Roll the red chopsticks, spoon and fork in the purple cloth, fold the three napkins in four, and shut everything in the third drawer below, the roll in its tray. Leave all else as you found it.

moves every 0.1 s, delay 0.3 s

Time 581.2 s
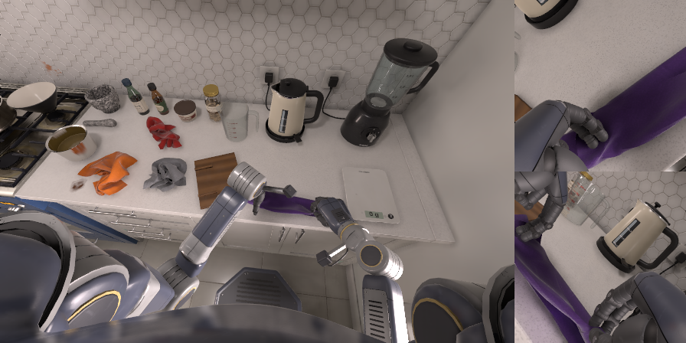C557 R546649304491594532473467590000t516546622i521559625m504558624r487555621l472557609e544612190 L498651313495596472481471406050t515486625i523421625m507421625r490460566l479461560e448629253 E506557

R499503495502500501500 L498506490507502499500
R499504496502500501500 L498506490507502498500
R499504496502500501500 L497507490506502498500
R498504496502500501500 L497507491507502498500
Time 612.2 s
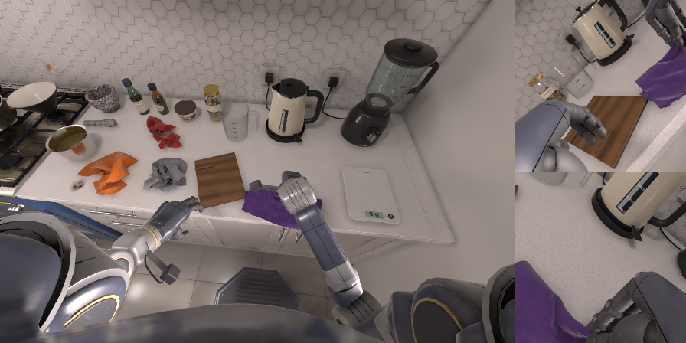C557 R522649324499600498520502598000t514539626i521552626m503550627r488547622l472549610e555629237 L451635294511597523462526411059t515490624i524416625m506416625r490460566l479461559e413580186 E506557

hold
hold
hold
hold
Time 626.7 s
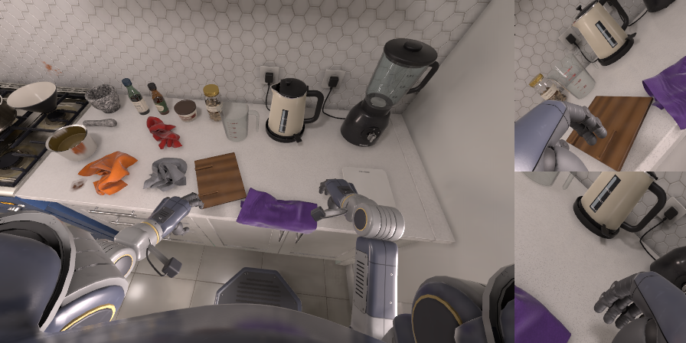C557 R552640312500600509498491600051t515512625i521584627m504572623r488574620l473579609e547625213 L451635297510597524461526411060t515491624i524416625m506416625r490460566l479461559e405581192 E506557

Ri499504499m500498491r501496481l500496473
Rm500499495r500499495l500501488
Rr501500498l500501497
Rr500501496l501500497
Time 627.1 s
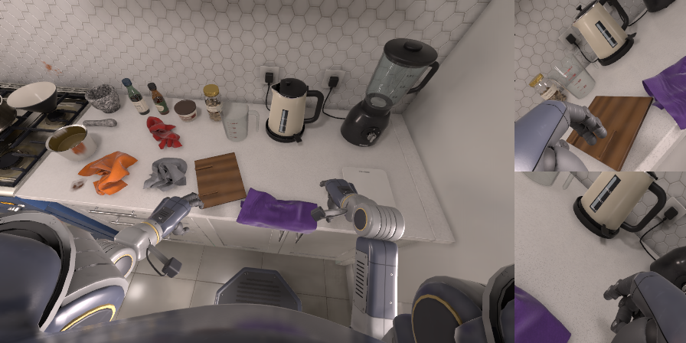C557 R552640312500600509498491600071t515489623i515605624m506544579r490540573l479537567e547625213 L451635297510597524461526411060t515491624i524416625m506416625r490460566l479461559e405581192 E506557

R499500500t500503501i500498501r500501496
R498500500499500500500r500500498
R495501501499501500500t500506502r500500499
R491501502499502500500t500510502i500494502m500500499r500500498l500500499
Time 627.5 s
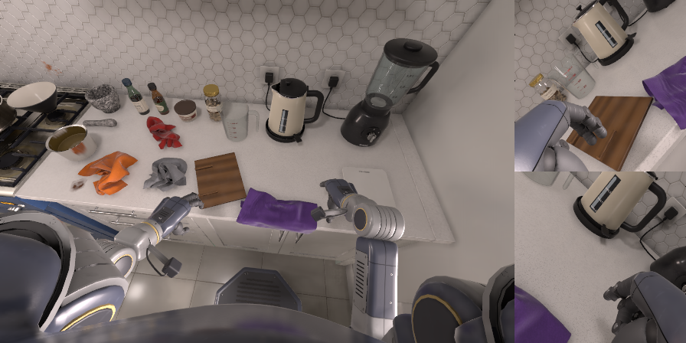C557 R552640312500600509498491600071t515488623i515604624m506543574r490540568l479539560e547625213 L451635297510597524461526411060t515491624i524416625m506416625r490460566l479461559e405581192 E506557

R489501503499503500500t500505501i500495501m500501500r500500499l500501500
R488502503499503500500i500496501l500501500
R487502502499503500500t500505501i500493501m500500498r500501498l500500499
R487501502499503500500t500502499i500497499m500499500r500500501l500499500
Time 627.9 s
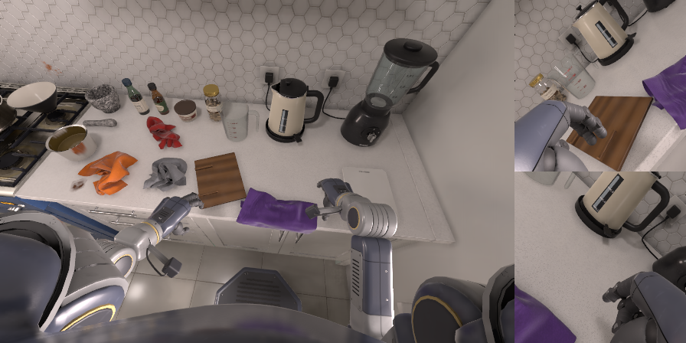C557 R549640313500600507500493600060t515496625i515600626m506543574r490540566l479539559e547625214 L451635297510597524461525411060t515491624i524416625m506416625r490460566l479461559e405581192 E506557

R487501502499503500500m500500501r500500501
R487502503499503500500t500500499i500500499l500500501
R487502503499503501500t500503500i500496498
R488501503499503500500t500505499i500494497
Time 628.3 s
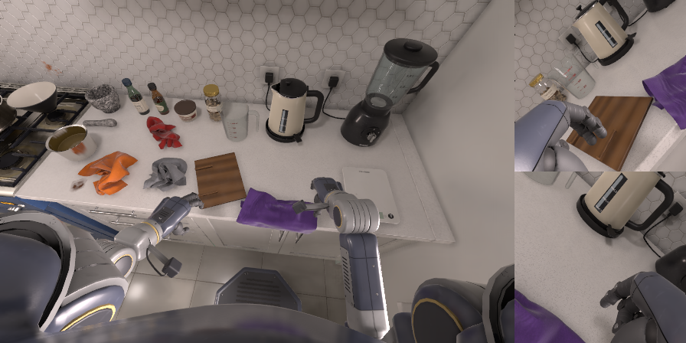C557 R544641314500600506505494600053t515500625i515593626m506543573r490540565l479539559e549626215 L451635297510597524461526411060t515491624i524416625m506416625r490460566l479461559e405581192 E506557

R488501503499503500500i500493493
R487502502498503500500t500504495i500496493
R487502502498503500500t500505493i500496492
R487502502499503500500t500504493i500497494
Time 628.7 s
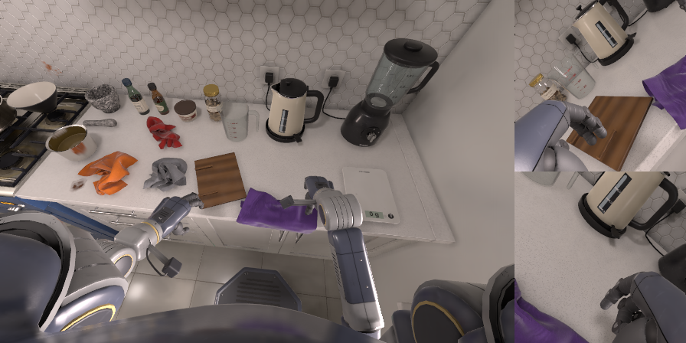C557 R538642315501600504509496599047t515503624i515588623m506544575r490540566l478539560e551627219 L451635297510597524461525411060t515491624i524416625m506416625r490460566l479461559e405581192 E506557

R488501503499503501500t500505491i500496493
R488502502499503501500t500505491i500496494
R487501502499503500500t500505492i500496495
R488501502499503500500t500503497i500499500
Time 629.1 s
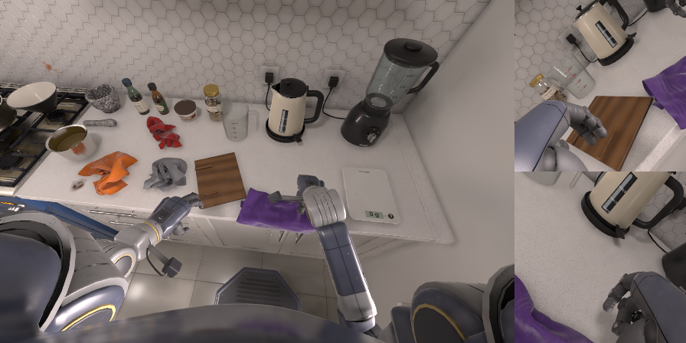C557 R532643316501600502514498599039t515509617i516582613m506544575r490540566l478539560e553628224 L451635297510597524461525411060t515491624i524416625m506416625r490460566l479461559e405581192 E506557

R490501502499503500500t500503500i500497499m500500499r500500499l501500499
R494501501t501502499i500500499r499500500l501500500
R497500500i500500499r499500500
R499500500r500500501
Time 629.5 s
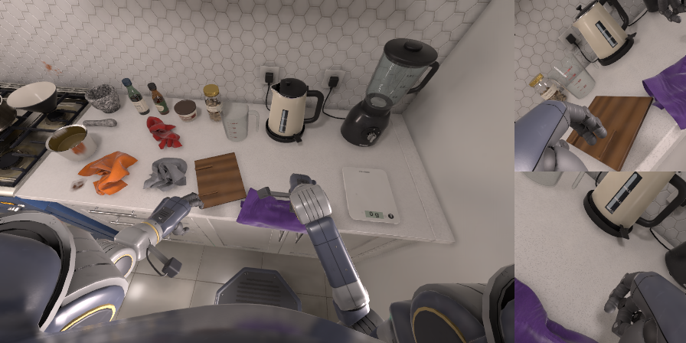C557 R526643317500600500519500598031t515515608i516578609m506544575r490540566l478539560e554629229 L451635297510597524461525411060t515491624i524416625m506416625r490460566l479461559e405581192 E506557

Rm500500501
hold
hold
hold
R498508499500501500500r500500499
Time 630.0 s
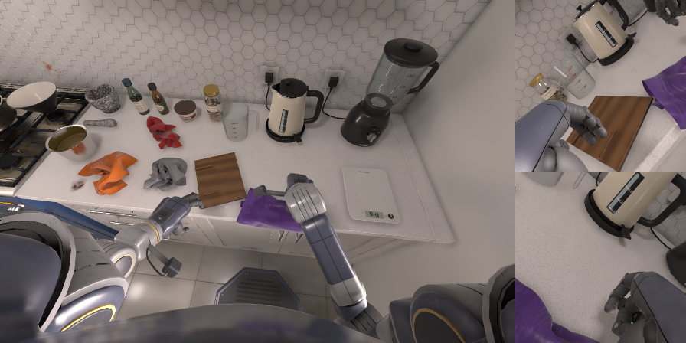C557 R525644318500600500520500598029t516517607i516577608m506544575r490540567l479539560e554629232 L451635297510597524461525411060t515491624i524416625m506416625r490460566l479461559e405581192 E506557

R495518498500502501500
R493527498500502501500
R492530498500502500500
R494526499500502500500
R498518499
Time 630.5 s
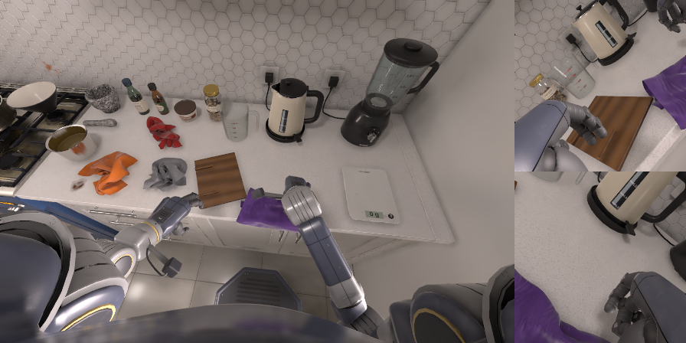C557 R523651318500600500522501598029t516517607i516577608m506544575r490540566l479539559e554629229 L451635297510597524461525411060t515491624i524416625m506416625r490460566l479461559e405581192 E506557

R500513499
R501511499
R501509500
R501506500
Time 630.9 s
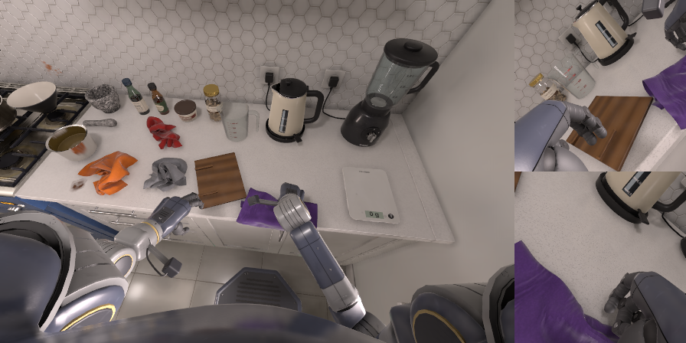C557 R521659317500600499523501597029t516517607i516577608m506544575r490540566l479539559e555629227 L451635297510597524461525411060t515491624i524416625m506416625r490460566l479461559e405581192 E506557

R501503500
hold
hold
hold
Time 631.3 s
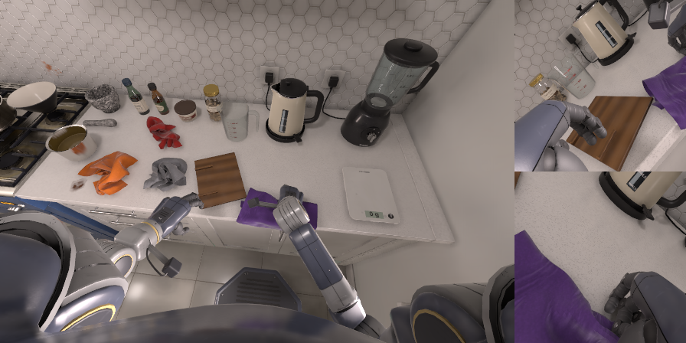C557 R521663317500600499523501597029t516517607i516577608m506544575r490540566l479539559e554628225 L451635297510597524461525411060t515491624i524416625m506416625r490460566l479461559e405581192 E506557

hold
R500500499
R500501499
R500502499
hold
R501501500
R501501500
hold
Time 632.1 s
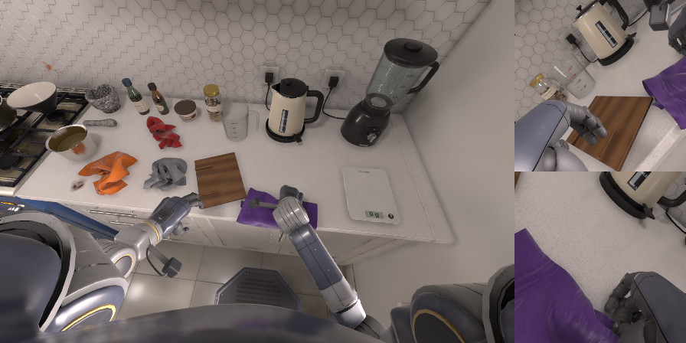C557 R521663317500600499523501597029t516517607i516577608m506544575r490540566l479539559e554628225 L451635297510597524461525411060t515491624i524416625m506416625r490460566l479461559e405581192 E506557

hold
Rt501506499i501495500
hold
Ri500495500
Rt500502500i500495500
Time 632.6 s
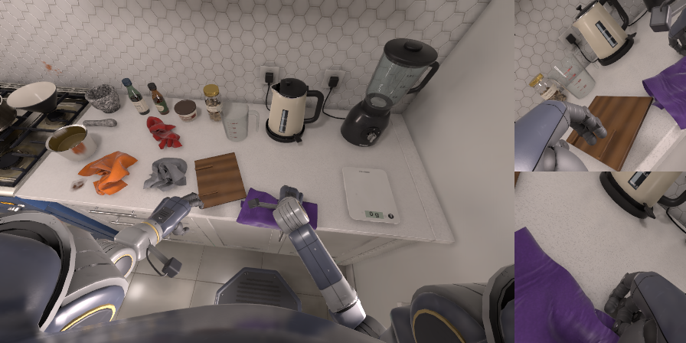C557 R521664317500600499523501597029t516517607i516577608m506544575r490540566l479539559e554628225 L451635297510597524461525411060t515491624i524416625m506416625r490460566l479461559e405581192 E506557

Ri501495500
R501501499t500499500i501495500
Rt499496500i500495500
R501501499i500495500
